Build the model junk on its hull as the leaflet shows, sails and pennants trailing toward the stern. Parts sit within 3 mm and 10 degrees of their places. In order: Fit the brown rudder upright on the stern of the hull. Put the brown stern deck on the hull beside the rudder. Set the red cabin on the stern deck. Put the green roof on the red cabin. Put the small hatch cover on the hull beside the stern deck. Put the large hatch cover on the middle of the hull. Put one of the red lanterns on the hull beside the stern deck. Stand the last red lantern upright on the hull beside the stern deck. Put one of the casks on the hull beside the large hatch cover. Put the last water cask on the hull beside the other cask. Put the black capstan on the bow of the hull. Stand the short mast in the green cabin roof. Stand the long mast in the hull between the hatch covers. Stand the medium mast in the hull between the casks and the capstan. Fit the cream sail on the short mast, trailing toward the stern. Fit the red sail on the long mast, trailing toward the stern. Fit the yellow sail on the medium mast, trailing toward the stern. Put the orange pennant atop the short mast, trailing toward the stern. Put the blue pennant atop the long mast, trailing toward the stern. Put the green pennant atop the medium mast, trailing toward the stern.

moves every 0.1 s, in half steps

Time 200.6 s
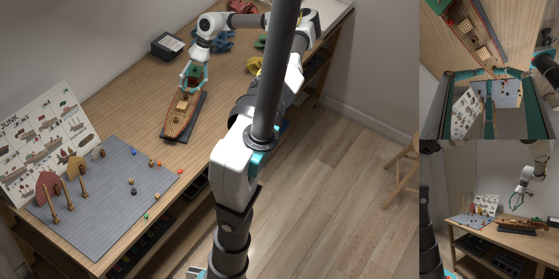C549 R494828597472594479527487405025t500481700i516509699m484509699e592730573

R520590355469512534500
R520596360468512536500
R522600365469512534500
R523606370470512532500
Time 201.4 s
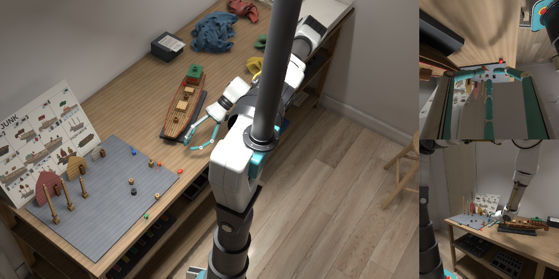C549 R498860548436562455526461411025t500481700i516509699m484509699e594739571

R499572414486508520500
R484552438
R482530464498502504500
hold
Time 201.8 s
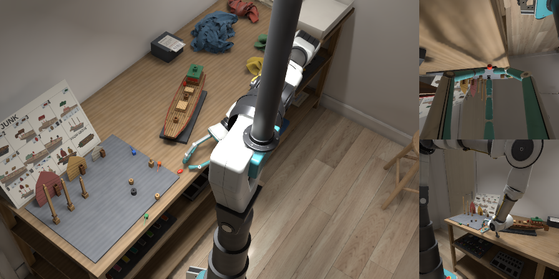C549 R497870536429553453526458413025t500481700i516509699m484509699e592751569

hold
hold
hold
hold
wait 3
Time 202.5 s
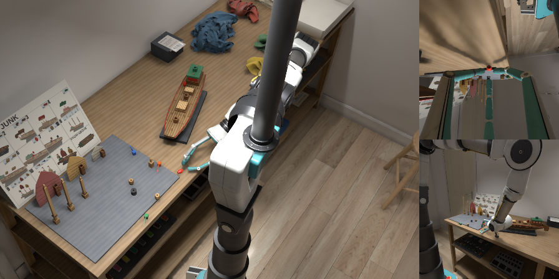C549 R496871535430553453526457413025t500481700i516509699m484509699e591752569

R501498498e494498504
hold
hold
hold
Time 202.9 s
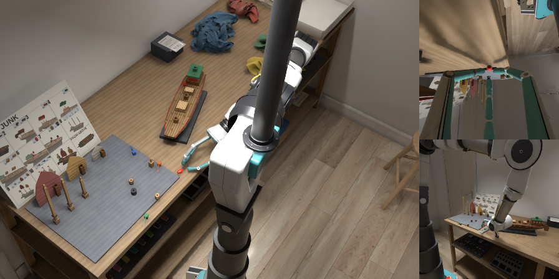C549 R496871535429553453526457413025t500481700i516509699m484509699e591752570

hold
hold
R491508491502498501500
R480518486502496501500
R472522479
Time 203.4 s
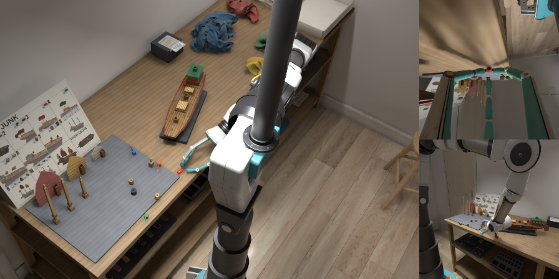C549 R495872534430553452527458413025t500481700i516509699m484509699e590753570

R474520480
R482512486
hold
R498500495
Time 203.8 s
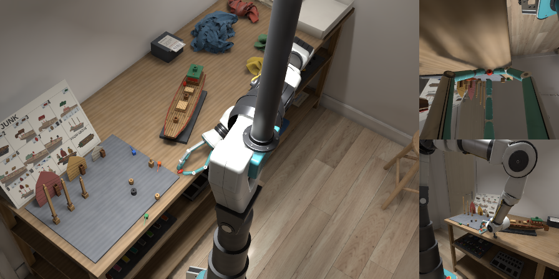C549 R492875532430553452528458414024t500482699i516510699m484509699e588757569

Rt500503500i499499500m502499500
Rt500505500i497498500m504498500
hold
Rt500505500i497498500m504498500
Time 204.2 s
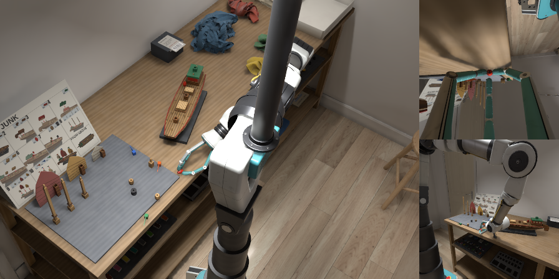C549 R492875532430553452528458414016t500487700i513509699m487507699e588757569

Rt500499500i501500500m504498500
Rt500501500i499499500m501500500
Rt500504499i496496499m503498499
hold
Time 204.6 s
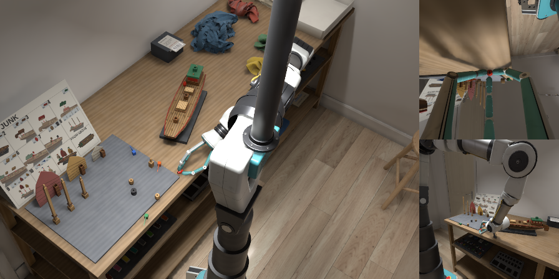C549 R492875532430553452528458414013t500488700i513509700m491506699e588757569

Rt500504499i495496499m503498499
Ri495496498
Ri496496498
hold
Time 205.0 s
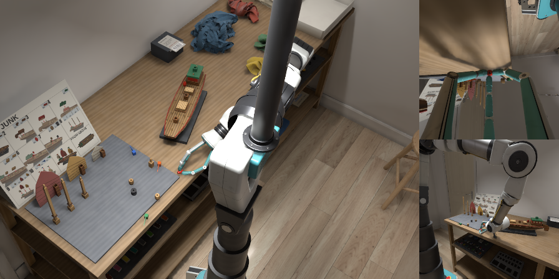C549 R492875532430553452528458414011t500488700i512509699m492504698e588757569

hold
R501472503
R503448513503496499500
R503434533518486496500
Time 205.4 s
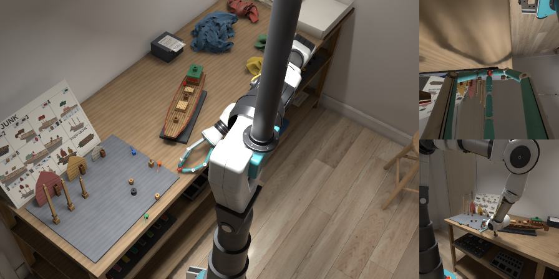C549 R492871534431554452529459413011t500488700i512509699m493504698e589754570

R505438552535476493500
R507442571547468491500
R508442581555464490500
R511442589557462489500
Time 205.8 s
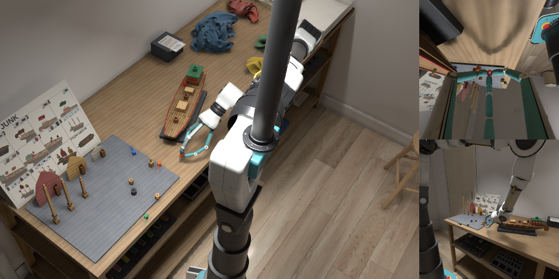C549 R493862546443570457543481412011t500488700i512509699m493504698e591742572

R513444590558462487500
R513446590558460487500
R514448592559460485500
R514450592561460486500
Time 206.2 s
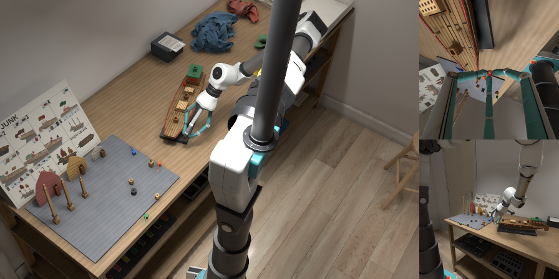C549 R496854562456585472562507422011t500488700i512509699m493504698e594733572

R515452593562460484500
R515454595561458486500
R515456598561458486500
R516458605557454489500i497495499
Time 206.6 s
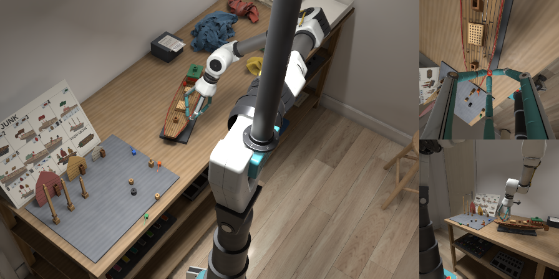C549 R499848578466594492577524441011t500488700i512509699m493504698e596729571

R518460610556450491500
R519464613554448491500
R519466613553448493500
R520470616551448492500
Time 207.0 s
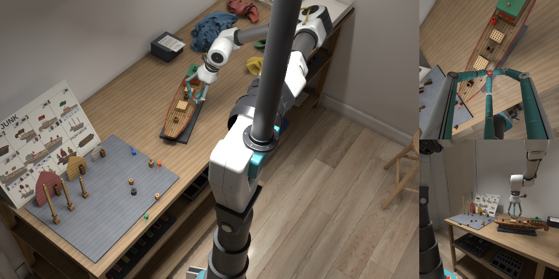C549 R502841602469594515592534481011t500488700i512508700m493504698e598726570

R521474614551448492500
R522476615552448495500
R522478612552448495500
R518504592543456495500
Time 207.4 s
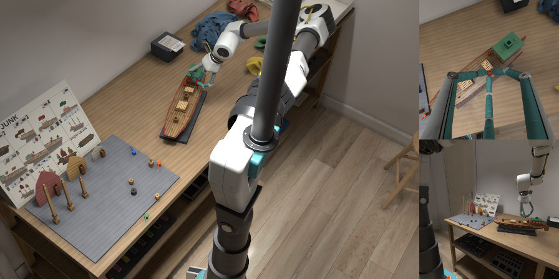C549 R505838623465588532593530519011t500488700i512508700m493504698e599724569

R512536564531470496500
R508562533517484497500
R503566513
R502550501
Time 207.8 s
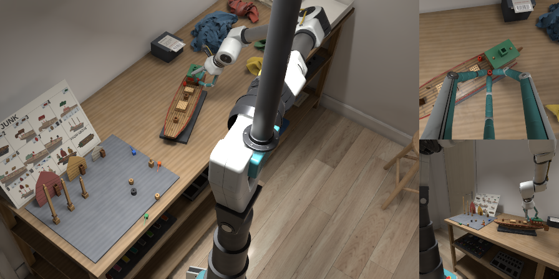C549 R507847630463585537591526531011t500488700i512508700m493504698e596728571

hold
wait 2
R501498494
hold
hold
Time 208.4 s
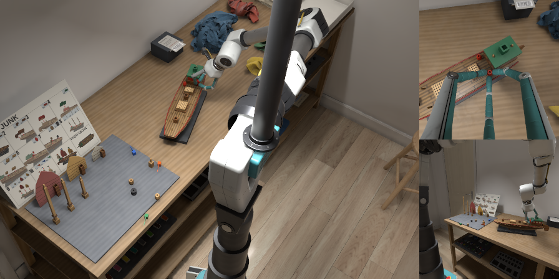C549 R507849630463585537591526531011t500488700i512508700m493504698e595730571

hold
hold
R500496491
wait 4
R497498492498500499500
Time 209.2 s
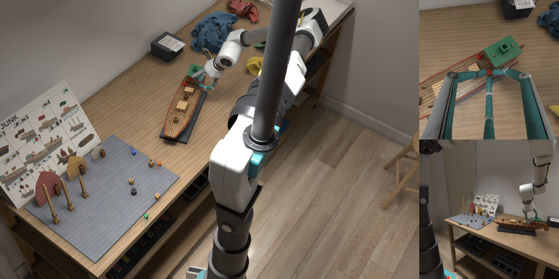C549 R507849630463585537591526531011t500488700i512508700m493504698e595729571

R498502490497500496500
R498506490
R499508493
R498510495
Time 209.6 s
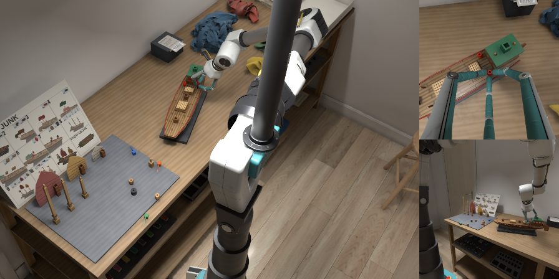C549 R506851629464586536592525531011t500488700i512508700m493504698e594730572

R500510496
R501512494
R501512494
hold
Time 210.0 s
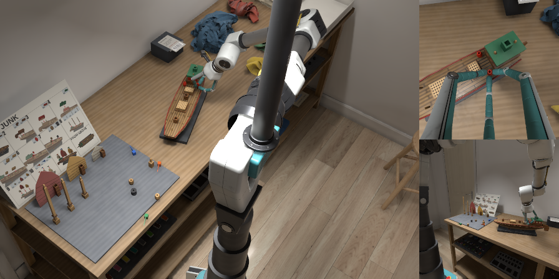C549 R507853629464586536592525531011t500488700i513508700m493504698e593731572

R499502493
hold
Ri495496498
hold
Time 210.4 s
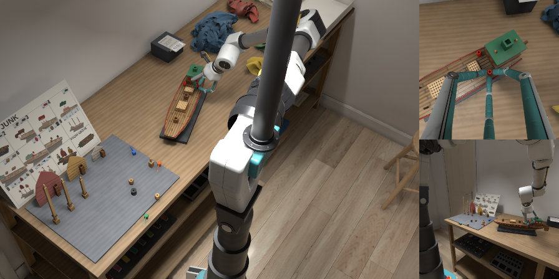C549 R507854629464586536592525531011t500488700i513508700m493504698e593732572

hold
Rt500501500i498498499
Rt500499500i501500500
Ri501500500m499501500
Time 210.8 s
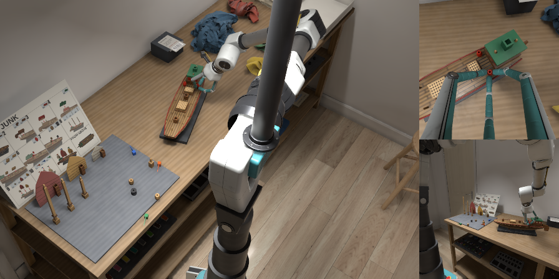C549 R507854629464586536592525531012t500488700i513509700m493504698e593732572

Rt500498500i502500500m498501500
Rt500498500i502501500m497502500
Rt500497500i503501500m497502500
Rt500496500m495503501
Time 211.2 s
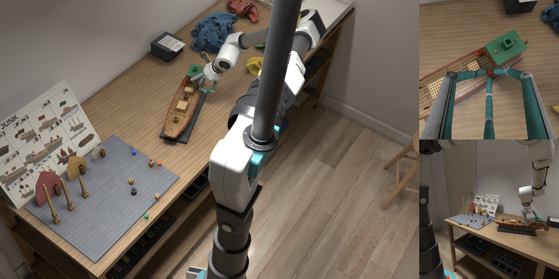C549 R506854629464586536592525531018t500485700i516510700m490506698e593732572

Ri500499500m495503501
hold
hold
hold
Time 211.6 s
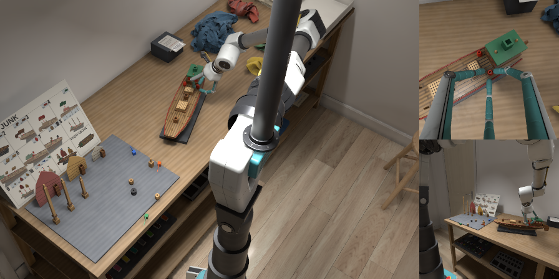C549 R506854629464586536592525531023t500482700i516509700m485509699e593732572

hold
hold
R510476485
R515454471499498497500
R500444442498496495500
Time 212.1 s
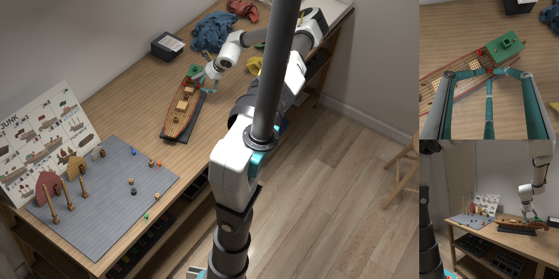C549 R508849627464586536592525531023t500482700i516509700m485509699e595729571

R476450411496494491500
R448466386493492487500
R429478374491492487500t500499500i501500500m498501501
R420484365490490484500
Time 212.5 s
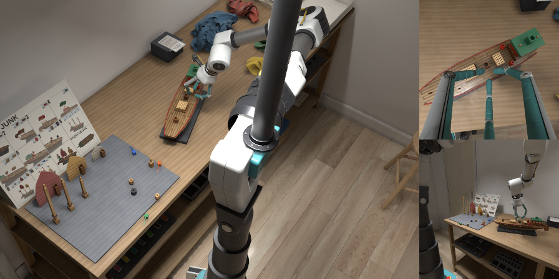C549 R499844608469590531592520535024t500481700i516509700m484510700e596728571

R416486361488490483500m499500500
R412490356489488481500e426548527
R412492356489488481500
R410494355489488481500
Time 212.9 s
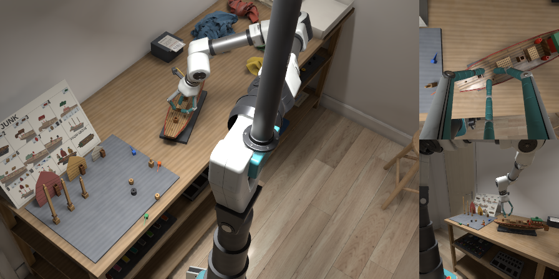C549 R487844587475594524591514539025t500481700i517509700m484509699e584736575

R412500354489488481500
R412506354488488483500
R413510357488488485500
R413514357488488485500
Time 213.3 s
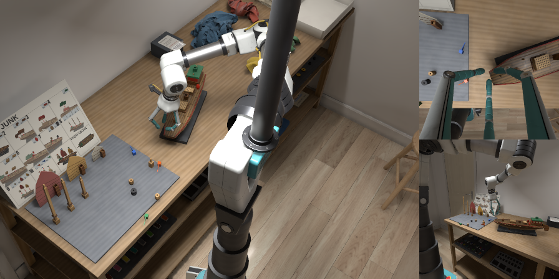C549 R471845559484598515589507545025t500481700i517509700m484509699e564746578

R414518355486488484500
R414520355486488484500e357556477
R413524357488488485500
R416524361488488485500
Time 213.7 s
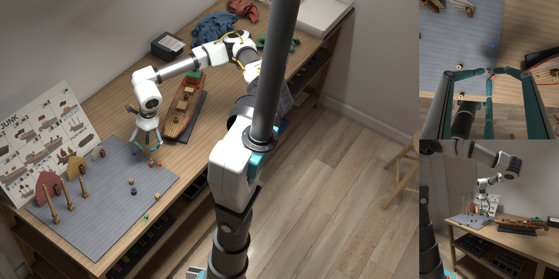C549 R456849535493600506586503551025t500481700i517509700m484509699e539756575

R423528369489488486500
R435546389490490488500
R449564411491492491500
R468572443
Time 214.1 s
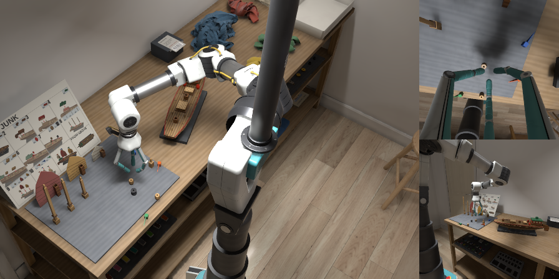C549 R446858517501600500583499556025t500481700i517509700m484509699e519765565

R484566469
R497546487
hold
hold
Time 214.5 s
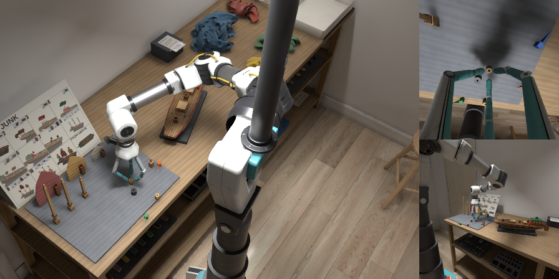C549 R445866514501600500583499556025t500481700i517509700m484509699e516770561

hold
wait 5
R500498500
hold
hold
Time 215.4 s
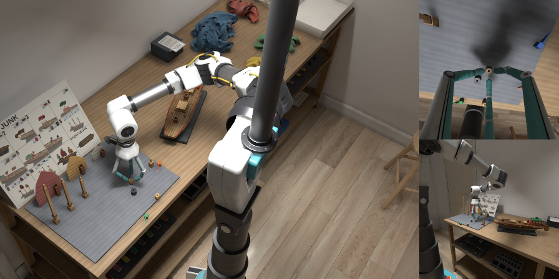C549 R445866515501600500583500556025t500481700i517509700m484509699e516770562

hold
R498512499
R497528501502502501500
R498538499
R498536499
